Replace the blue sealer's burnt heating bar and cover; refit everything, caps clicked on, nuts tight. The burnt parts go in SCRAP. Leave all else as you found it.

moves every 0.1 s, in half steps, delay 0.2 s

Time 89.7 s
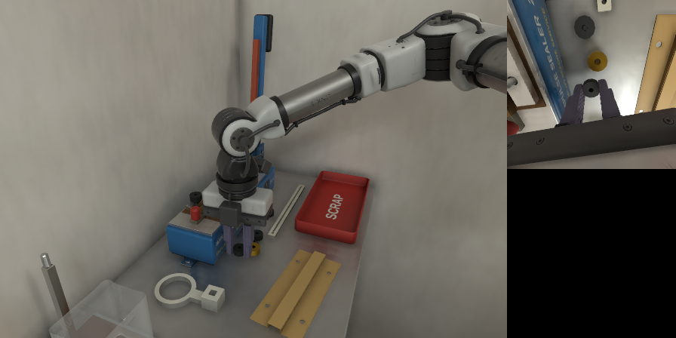C525 R494604375501600499593499463022e576515394

hold
hold
R500502500500500500512
hold
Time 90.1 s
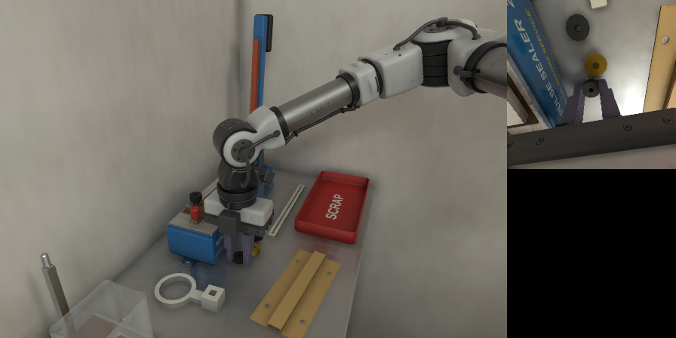C525 R494606375500600499592499461022e576515394

R500500500
hold
hold
hold
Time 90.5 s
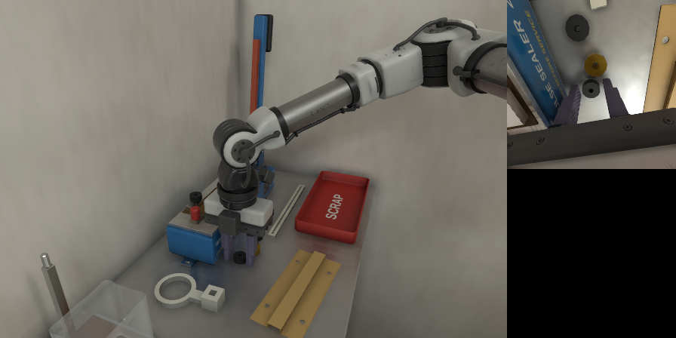C525 R494606375500600499592500461034e576515394

hold
R500482500
R500460500500504500500
R500432500500518500500
R500414500500534500500
R495402503500546500500
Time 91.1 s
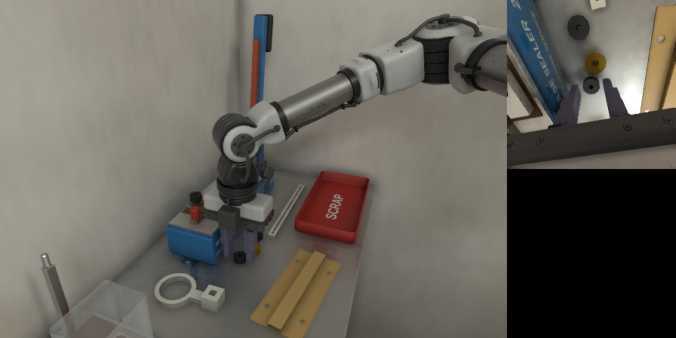C525 R494601375500600499591500459034e577511394

R488400511500550500500
R469416532500550500500
R447438553500550500500
R430464567500552500500
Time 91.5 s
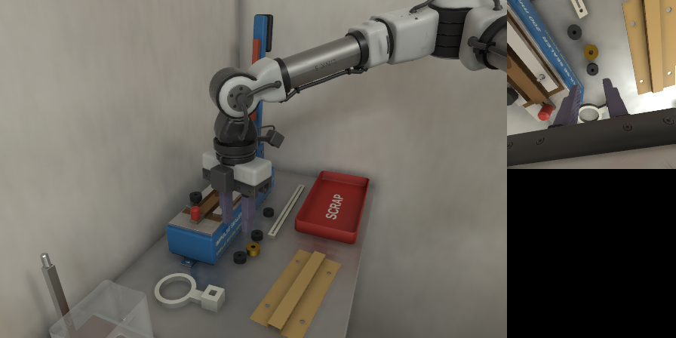C525 R492581376500600499574500433034e578501392

R425482574500552500500
R428500571500548500500
R438512564500542500500
R460526544500530500500
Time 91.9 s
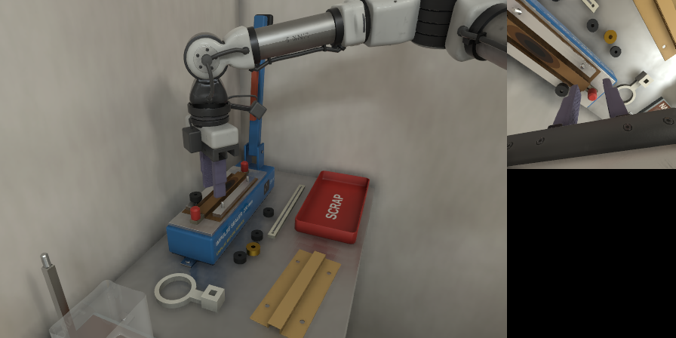C525 R478574390500600499545499411034e565501389

R481532521501518502500
R495526506501508502500
hold
R500502500
